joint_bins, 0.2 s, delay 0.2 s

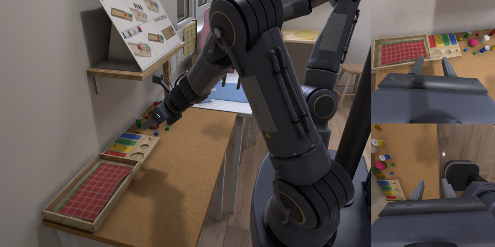R joints -31 -6 -38 115 -25 65 87, 343 -324 1012, 9 0 -100, -99 -9 -9, 46. L joints -35 35 -1 110 -94 30 -79, 528 -16 973, 72 -12 -68, -17 -99 0, 46. Torso joints 482. Base. Camera 134 649 1405, 33 -80 -50, -93 -37 -1

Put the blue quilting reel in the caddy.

128 128 128 128 128 128 129 106 128 128 128 128 128 128 128 107 128 133 81 128
